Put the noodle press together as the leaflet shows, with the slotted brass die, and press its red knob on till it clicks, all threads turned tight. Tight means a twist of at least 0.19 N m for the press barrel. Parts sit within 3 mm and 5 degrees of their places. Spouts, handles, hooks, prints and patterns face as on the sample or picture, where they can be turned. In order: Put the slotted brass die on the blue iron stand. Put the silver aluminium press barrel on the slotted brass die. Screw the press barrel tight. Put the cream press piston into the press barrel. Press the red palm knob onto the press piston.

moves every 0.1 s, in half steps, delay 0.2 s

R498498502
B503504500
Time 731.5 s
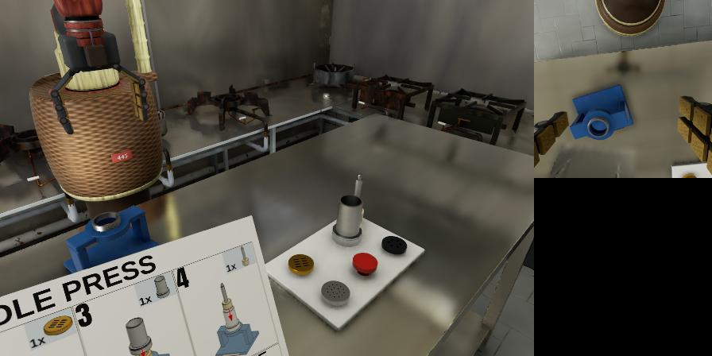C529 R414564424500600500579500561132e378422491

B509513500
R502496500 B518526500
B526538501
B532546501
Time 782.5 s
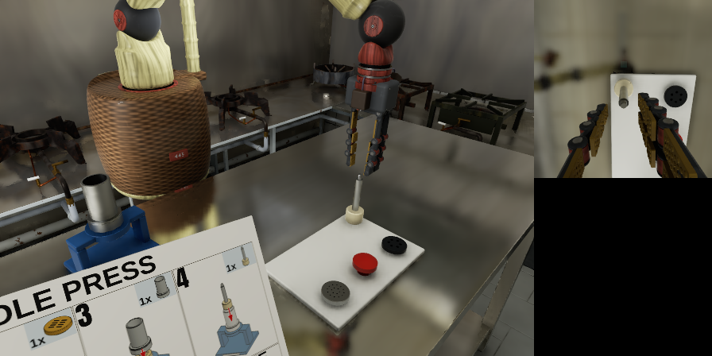C529 R549585425500600500571500430040e475461477

hold
hold
R500512502
R502530502
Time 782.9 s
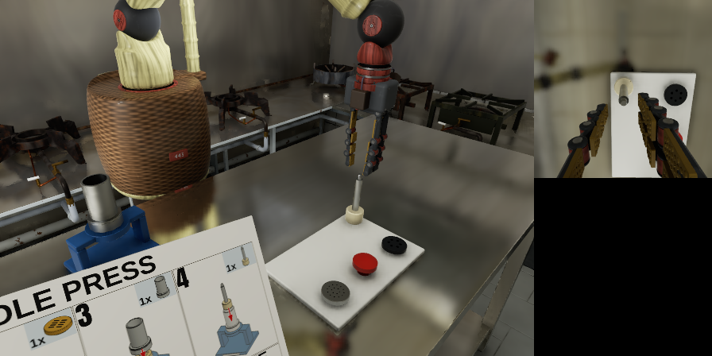C529 R549585425500600500571500429040e475461477

R499550504
R498554502
R496546501
R496530501498500500460
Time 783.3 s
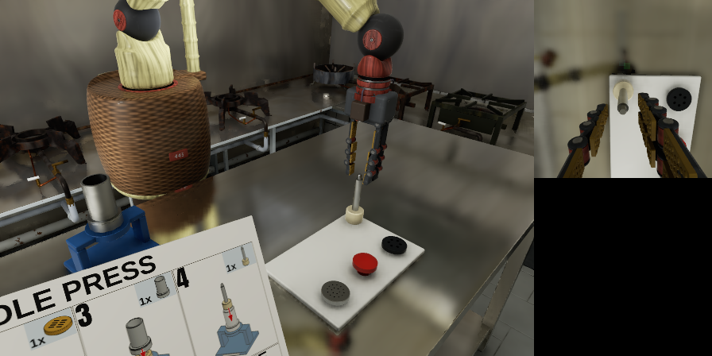C529 R550593425499600500571501429040e477464476

R496514501
hold
R496498499500500498500
hold
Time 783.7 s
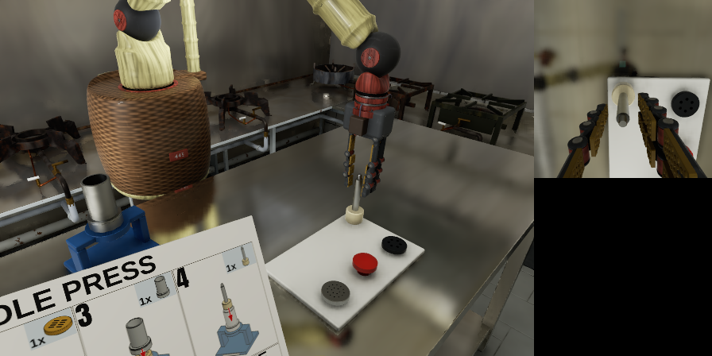C529 R550599425499600500571500430040e478468475

hold
hold
R498496502
hold
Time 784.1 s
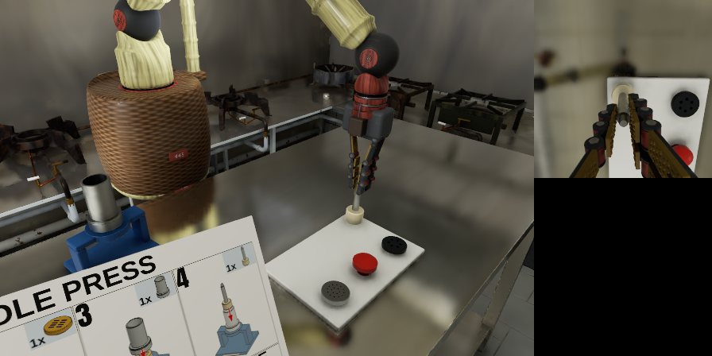C529 R549599425500600500571500430015e478468475

hold
hold
R490478500
R480458497
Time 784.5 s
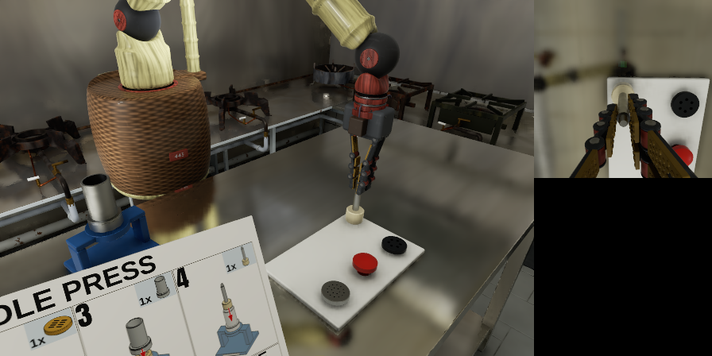C529 R550599425500600500571500430014e478468475

R457436490
R429430486
R408432480
R399440476
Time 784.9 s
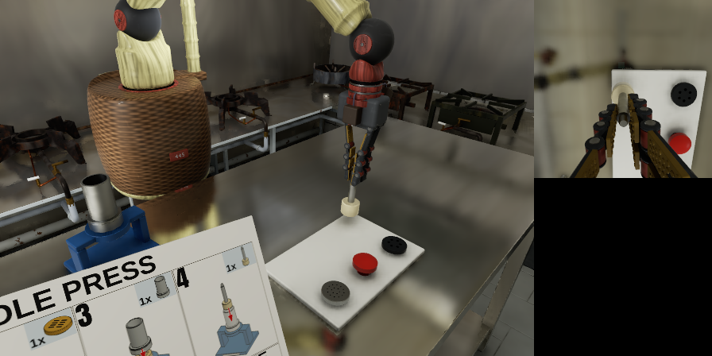C529 R544591424500600500571500430014e475463476

R394450478
R393454475
R393454475
R391454475
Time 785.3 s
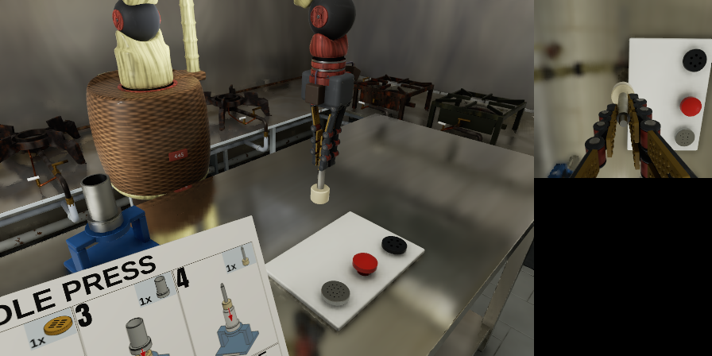C529 R524580419501600500571499430014e461449477

R390454477
R390454477
R391454475
R391454475
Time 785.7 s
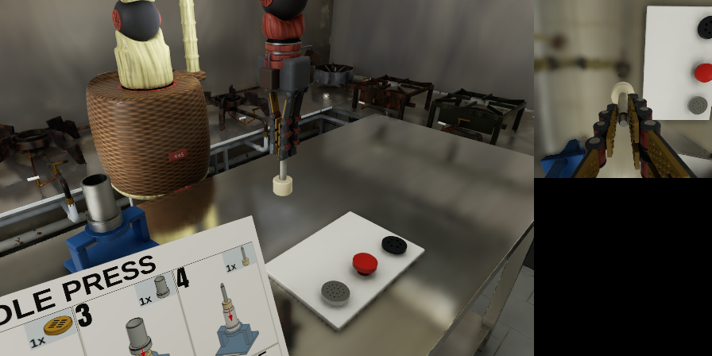C529 R503571414501600500571499430014e448440478

R391454475
R391454475
R391454475
R393454475
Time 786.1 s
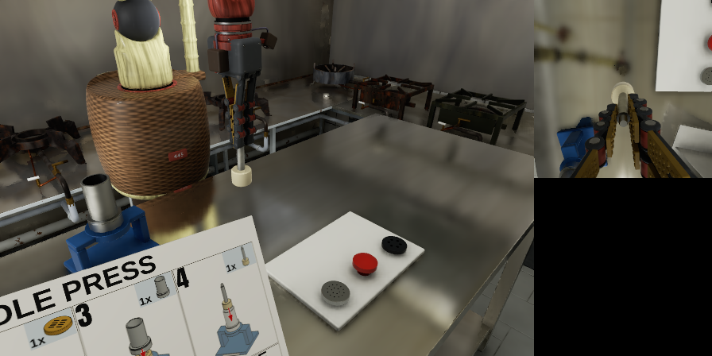C529 R481563409501600500571499429014e435432480

R393454475
R393454473
R391456475
R389458475
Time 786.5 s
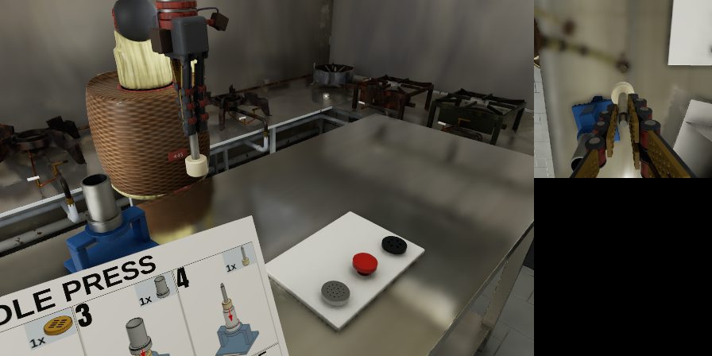C529 R459554404501600500571499430014e423427483

R389464475
R389472475
R389486475
R395494476
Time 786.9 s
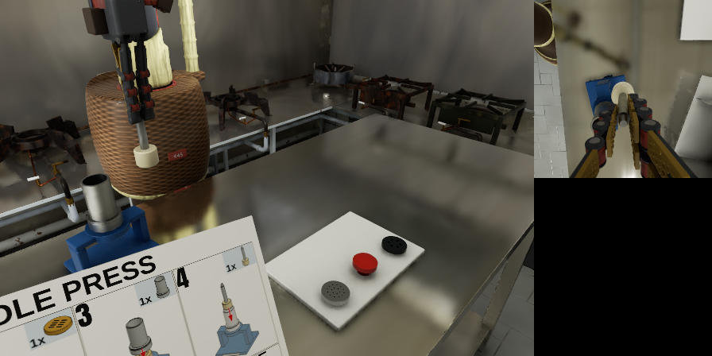C529 R437547399501600500571499429014e414423486

R416500481
R441502488
R472502495
R492498501
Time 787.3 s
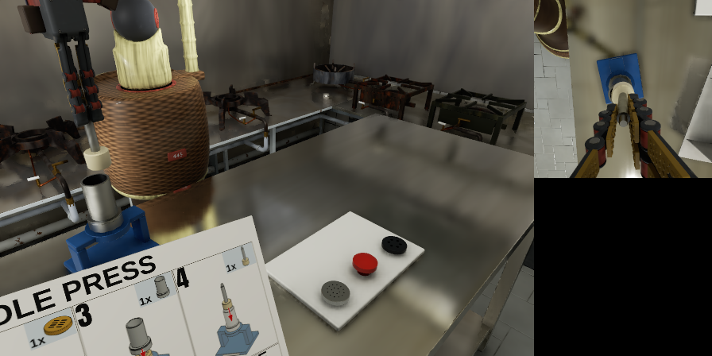C529 R418546394501600500571499429014e407423484

hold
hold
hold
R499498504
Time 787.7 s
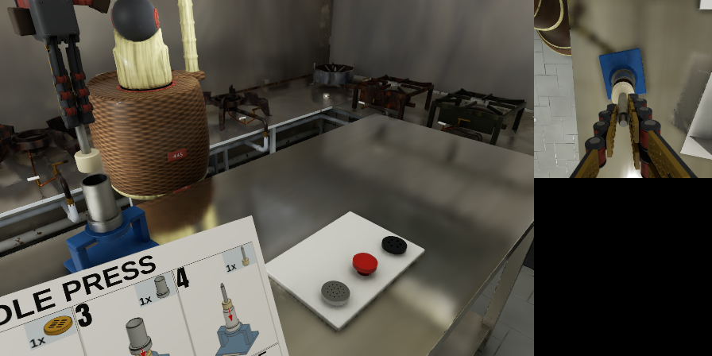C529 R416547393500600500571500430014e406424484

R503498505
hold
hold
hold
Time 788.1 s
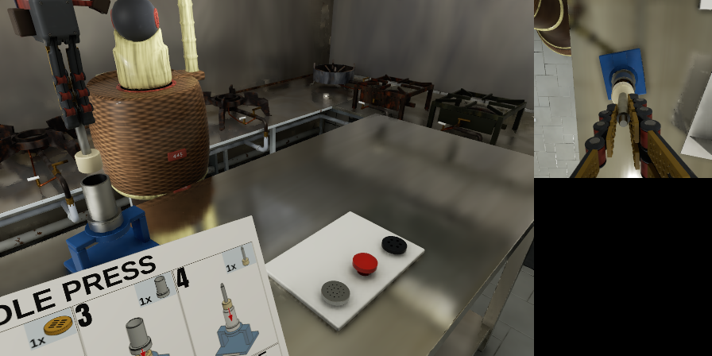C529 R416547393500600500571500430014e406424483

hold
R499508504
R499518504
R499526504
R500526502
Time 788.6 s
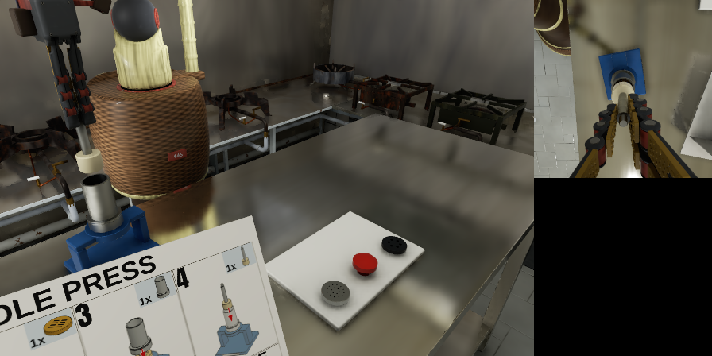C529 R416547393500600500571500430014e406424483

R499534504
R499540504
R499550504
R501558504
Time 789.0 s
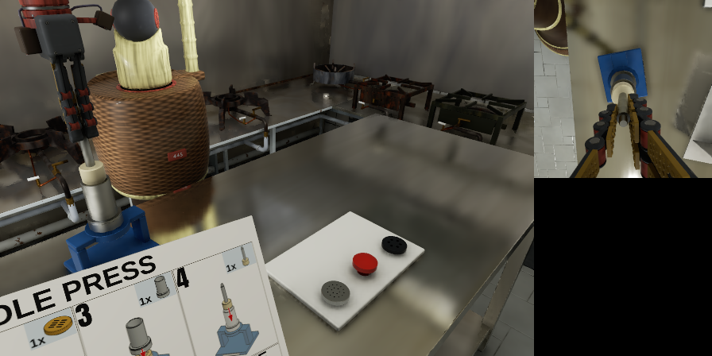C529 R416554393500600500571500430014e406426480

R501562504
R501556504
R499544504
R499526504
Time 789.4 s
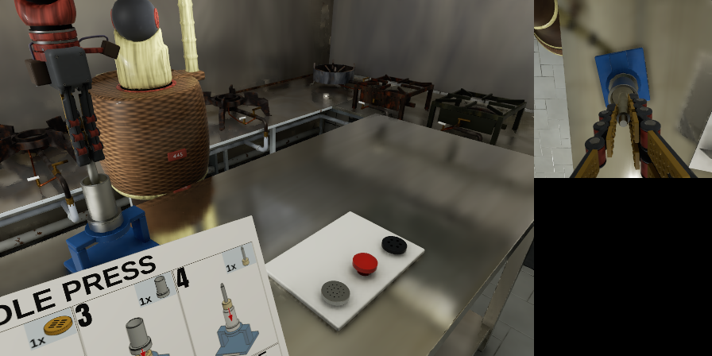C529 R416566393500600500571500429014e407430474

R499512504
hold
hold
R501502504500500500516
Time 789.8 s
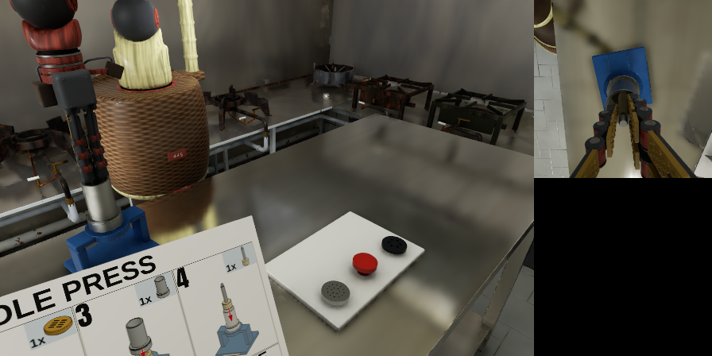C529 R416573393500600500571500430014e407433471

hold
hold
hold
hold
hold
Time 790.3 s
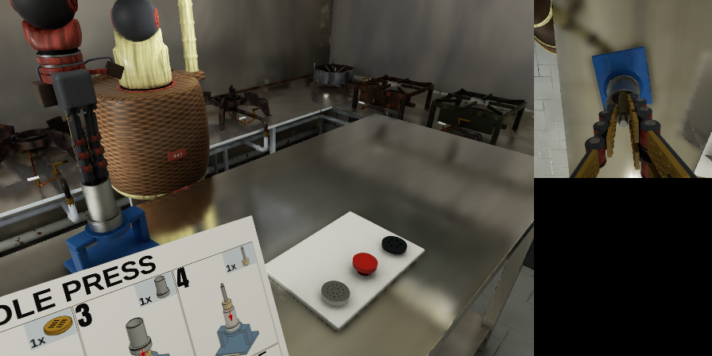C529 R416573393500600500571500429014e407433471

R499494504500500500500
hold
R499492504500498500500
R500476502500488500500
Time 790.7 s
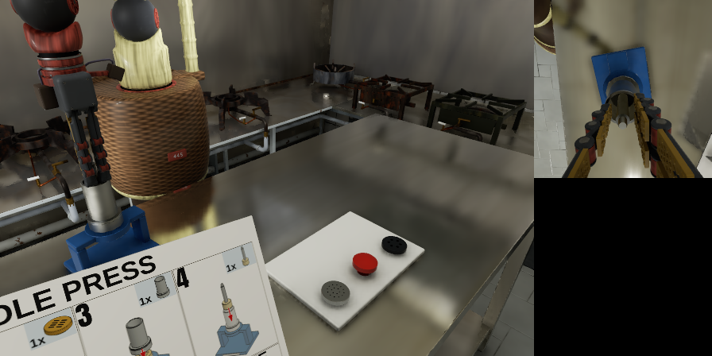C529 R416574393500600500571500430030e407433471

R502456502500478500500
R512426502500472500500
R526414502500470500500
R560442496500470500500
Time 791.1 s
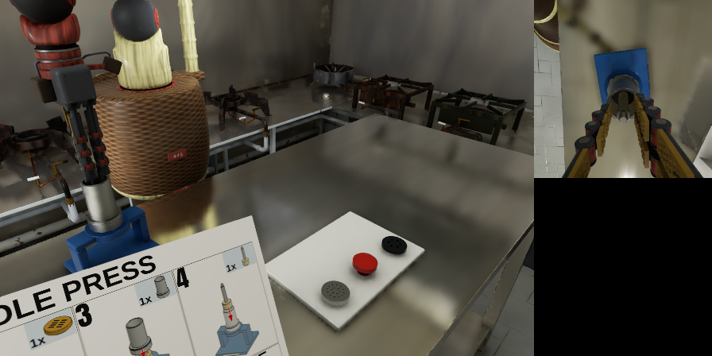C529 R416570393500600500576500435030e407432473

R592492494500470500500
R612530489500470500500
R614542489500470500538
R611544493500470500500
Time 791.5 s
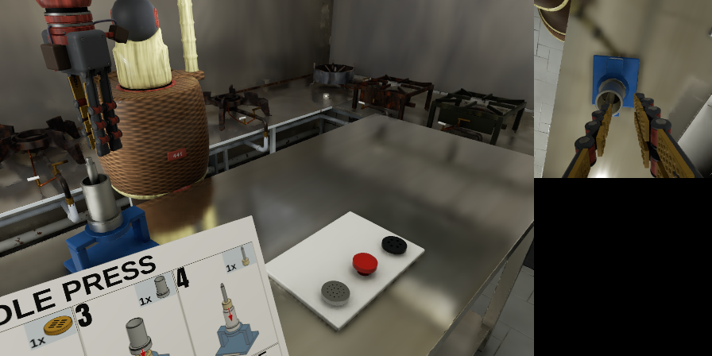C529 R426559393500600500588500452030e411429476

R609542495500470498500
R609542495498470498500
R609542493498470498500
R609542493498470498500
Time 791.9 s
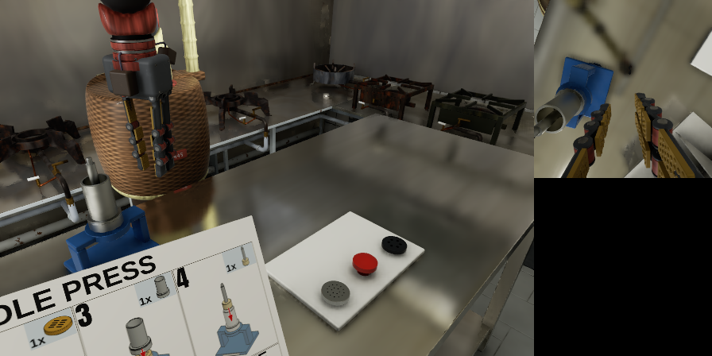C529 R449569390499600500596501472035e422435469

R609544493500470498500
R609544493500470498500
R609544493498472498500
R609542491498472498500
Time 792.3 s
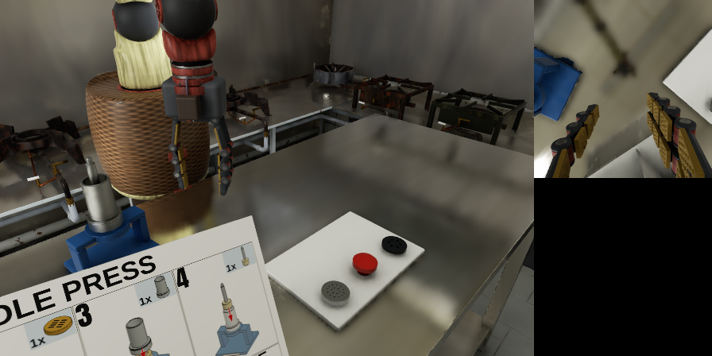C529 R471578388499600500600501493068e434444463

R609542491498470498500
R607544490498470498500
R607544492498470498500
R607544490498470498500
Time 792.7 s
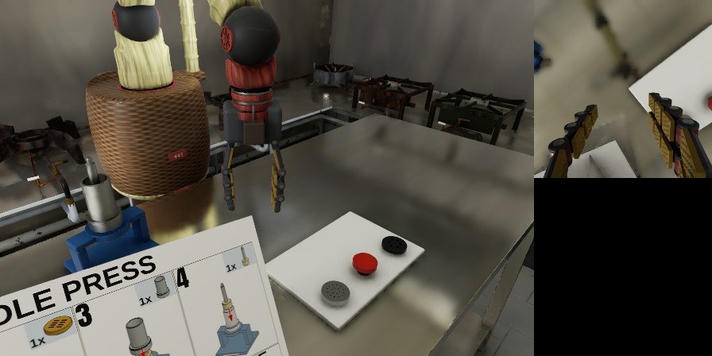C529 R494587386499600500599501513068e447456458

R607542490500470498500
R607544490500470498500
R607542490498470498500
R603542492498470498500
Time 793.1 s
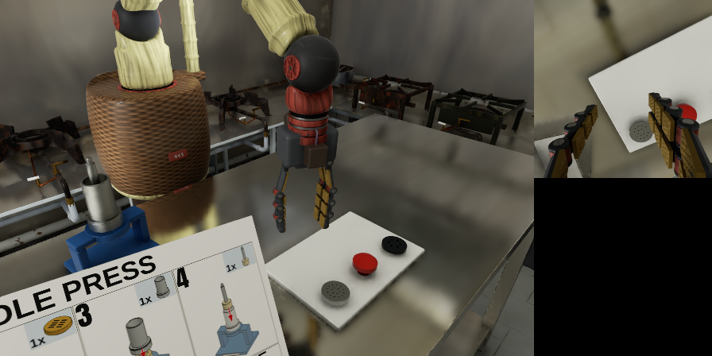C529 R516596384499600500594501534068e460471454

R597538491498472498500
R576532493499472496500
R552522495499472496500
R523508498498482498500
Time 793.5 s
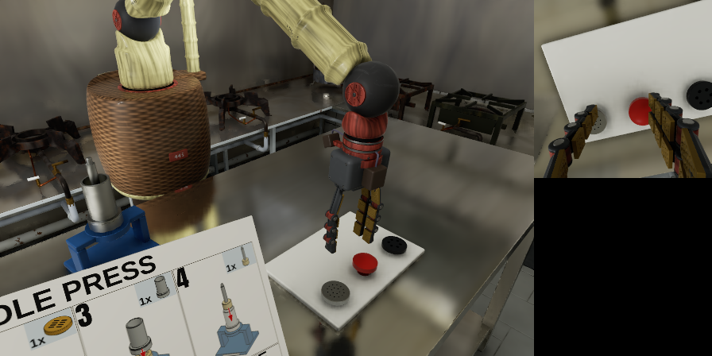C529 R538605382499600500585501553068e473490452

hold
R496494501
R496494501500500498500
hold
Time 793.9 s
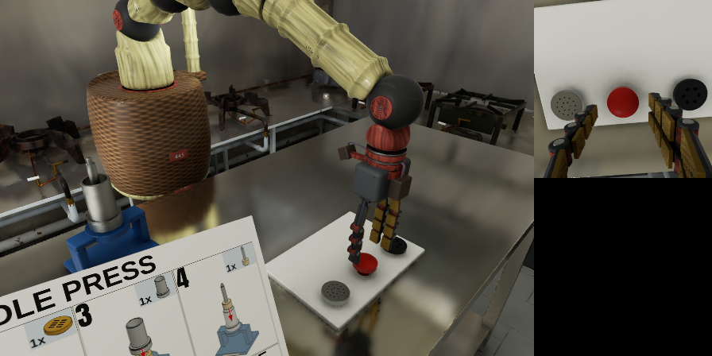C529 R545609381499600500577501563068e476499452

hold
R498508502
R497520504
R497532504
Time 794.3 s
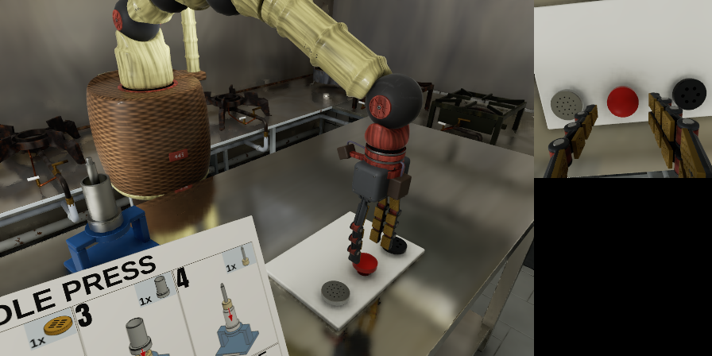C529 R545608381500600500577500563068e476499452

R495534503
R496530501
R496520501500500500460
R496510501500500500460
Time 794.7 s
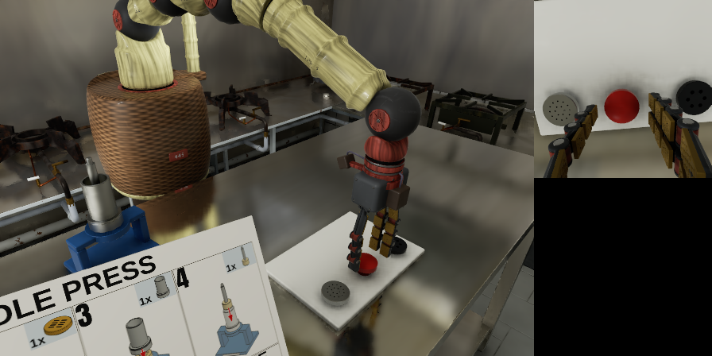C529 R546614381500600500577500563068e477504451

R495502503498500500460
hold
R495496503500500498460
R496494501500500498460
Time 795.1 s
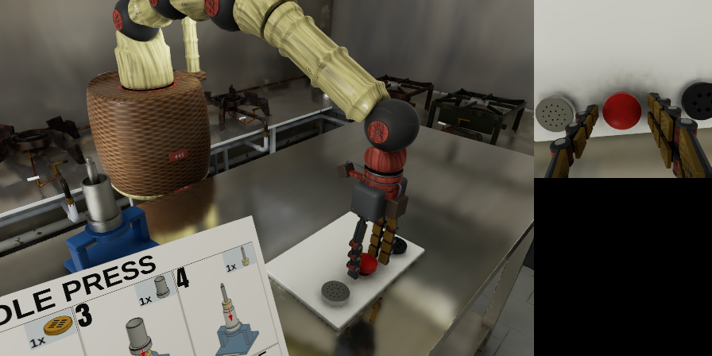C529 R546618381500600500577500563063e477506451

R496496501500500500460
R496496501500500500490
R498496502500500500490
R496496501500500500490
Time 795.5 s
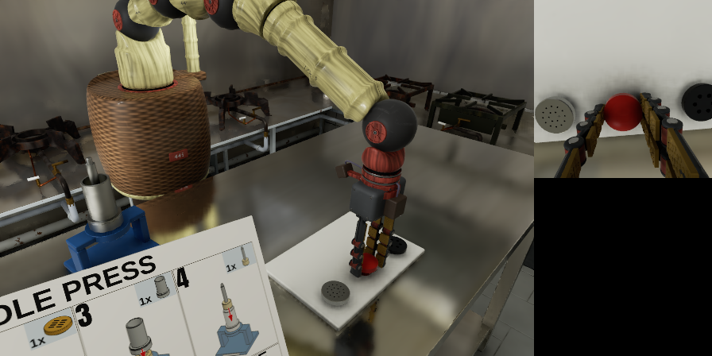C529 R546618381500600500577500563046e477506451

hold
hold
hold
hold
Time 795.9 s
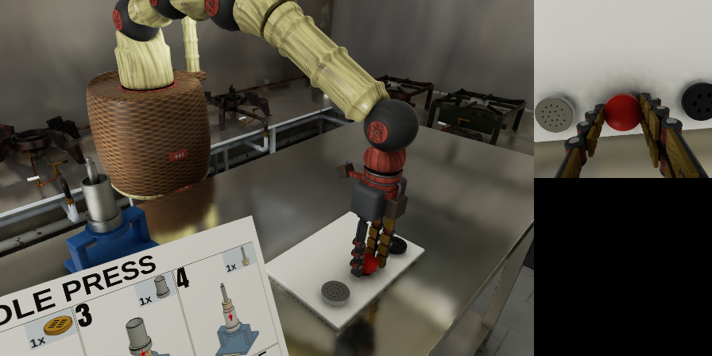C529 R546618381500600500577500563045e477506451

R493494503
R491494503
hold
hold
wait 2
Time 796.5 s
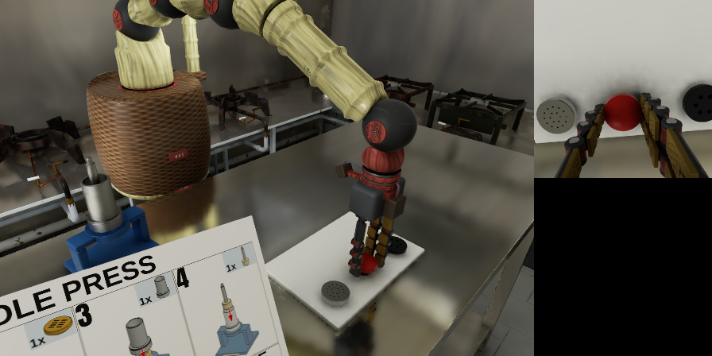C529 R545618381500600500577500563045e477506451

R491478503
R483458503
R459434505
R434426509
R413424509
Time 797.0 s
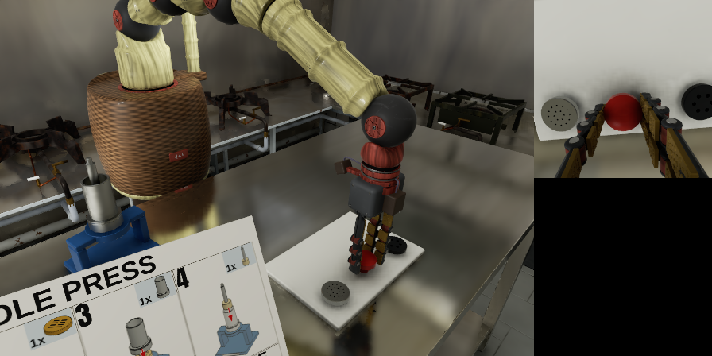C529 R544615381500600500577500563045e476501451

R403432511
R397442510
R397444510
R395444510
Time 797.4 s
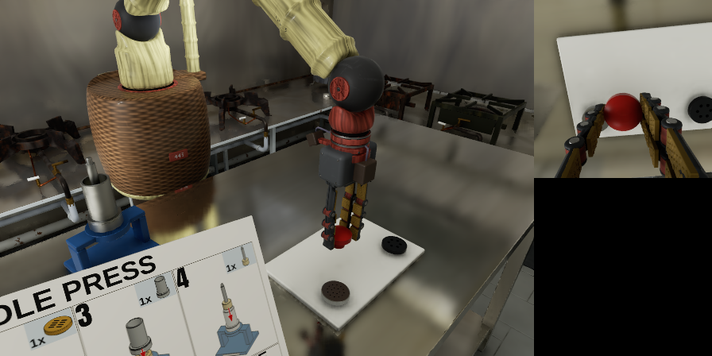C529 R529601383501600499577500563045e467480453

R394444512
R394444512
R394444512
R395444510
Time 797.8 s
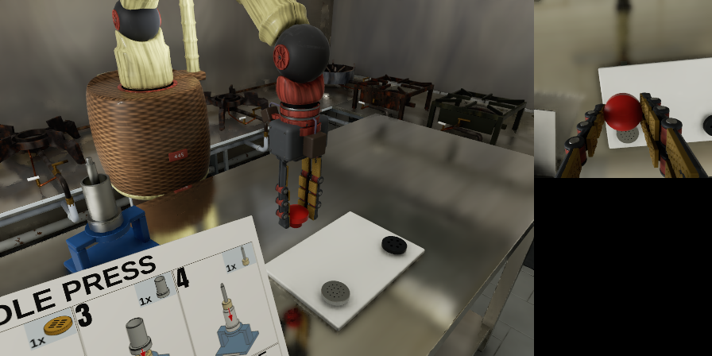C529 R508590385501600499577500563045e455462457

R395444510
R395444510
R395444510
R395446510
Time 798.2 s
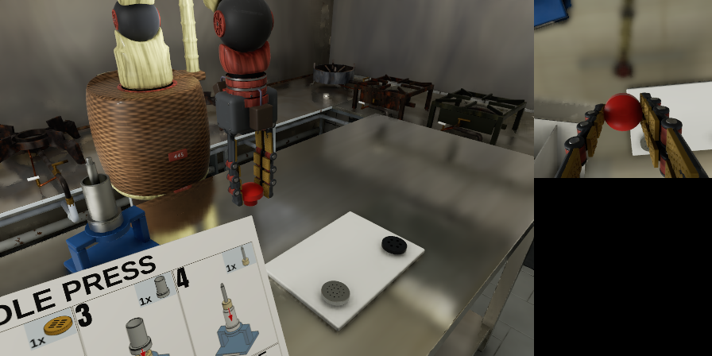C529 R487579387501600499577500563045e442449462

R397446510
R397444510
R397444510
R395446510
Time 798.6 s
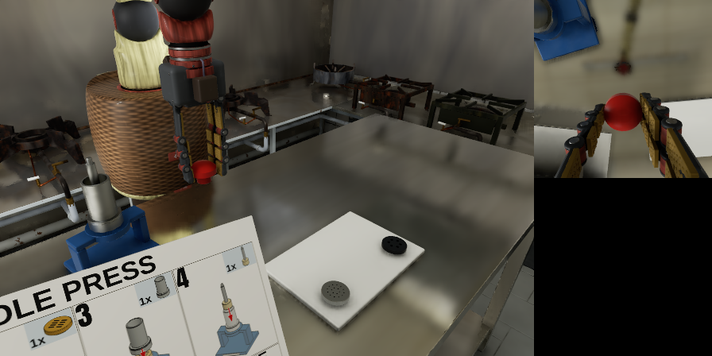C529 R466569389501600499577500563045e429439468

R394450512
R392456512
R390464511
R390478511
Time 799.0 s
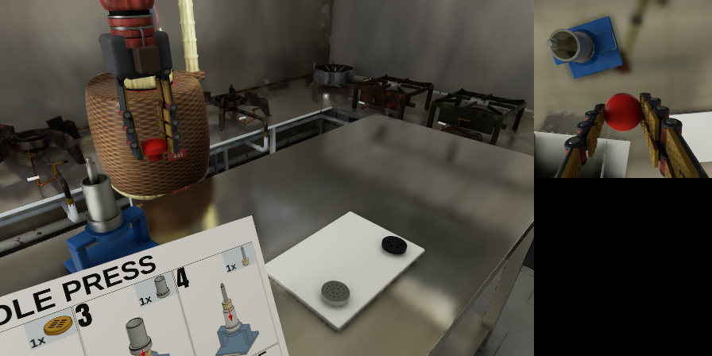C529 R445559391501600499577500563045e418431475

R395490510
R415498510
R442502506
R473502505
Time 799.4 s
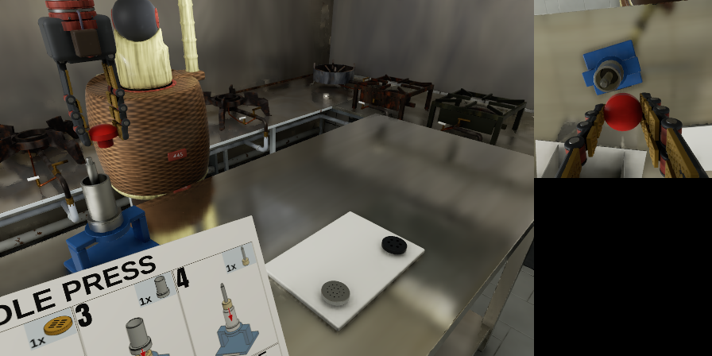C529 R423554393501600500577500563045e409427480

hold
R499496504500500500500
hold
hold
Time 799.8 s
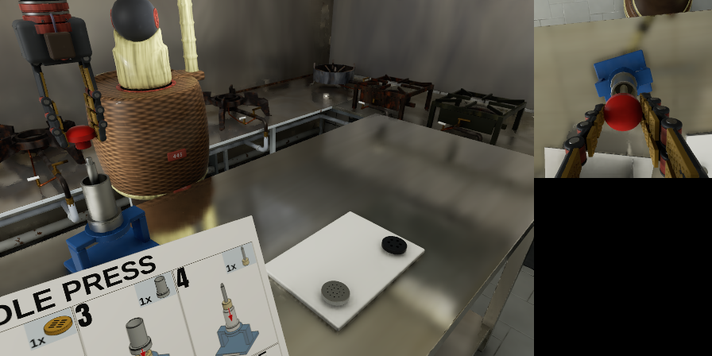C529 R416555393500600500577500563045e406427480

R500504502
R502514500
R504522501
R504522503
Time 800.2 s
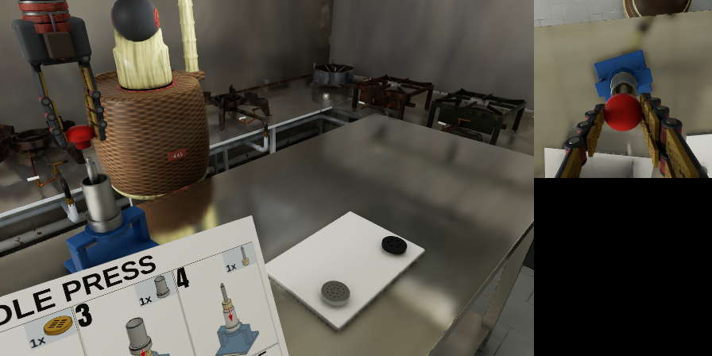C529 R415555393500600500577500563045e406427480

R501522504
R499522504
R499520504
R500520502
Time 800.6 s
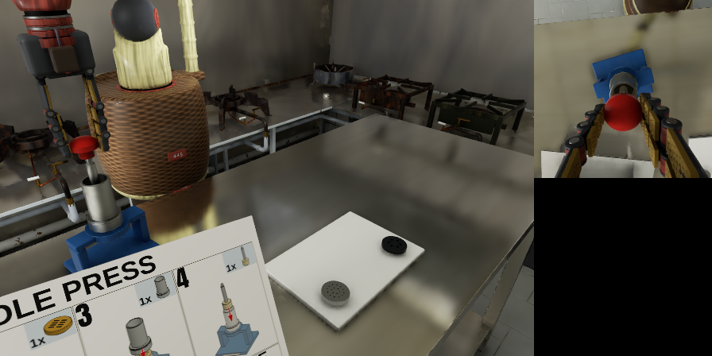C529 R416560393500600500577500563045e406429477

R499520504
R499530504
R499540504
R497546504
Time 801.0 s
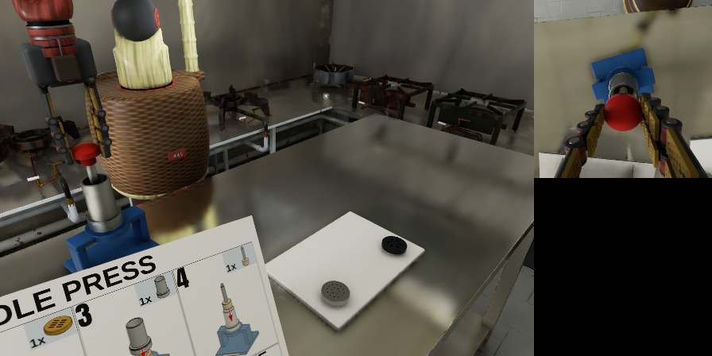C529 R416563393501600500577500563045e406430475

R497548504
R497546506
R497534506
R497522506
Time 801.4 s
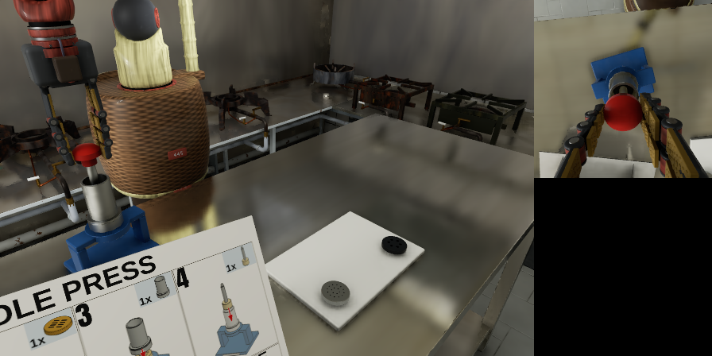C529 R416563393501600499577500563045e407431474

R497506506
R497490506
R497476508
R497466508
